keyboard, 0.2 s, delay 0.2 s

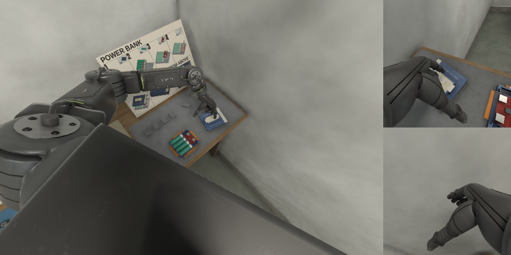R 248 28 304, -42 27 87, 91 13 40, 81, tips 13 -10 103, 18 89 104, 3 90 105, -11 90 102, -24 88 86. L 61 599 362, -20 90 -40, -97 -23 -3, 61, tips 13 11 103, 13 -89 104, 5 -37 62, -8 -34 55, -18 -33 50. Base. Head 28 63. Camera 666, 0 89 45, 100 0 0

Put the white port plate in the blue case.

L> d9 f6 w7 k5 q8 l6 x1
